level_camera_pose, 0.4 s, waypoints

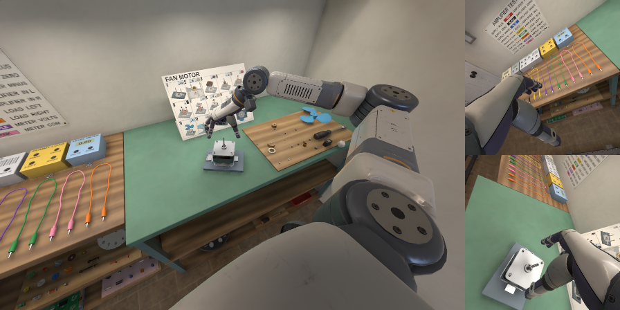R -34 375 458, 0 100 -1, -100 0 6, 95, tips 15 -8 124, 23 101 126, 7 102 126, -10 41 65, -21 39 57. L -518 226 -49, 0 100 0, 59 0 -81, 96, tips 15 12 123, 21 -106 124, 4 -106 125, -13 -107 122, -28 -104 102. Base. Camera 530, 0 73 69, 100 0 0
R491594364500600499400500506095t500500500i500500500m500500500r500500500l500500500 L370557238500600500559500419096t500500500i500500500m500500500r500500500l500500500 B500500500

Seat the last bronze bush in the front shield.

R492593365500600499400500508079t500512500i500492499m500489499r500500501l500500502 L371557238
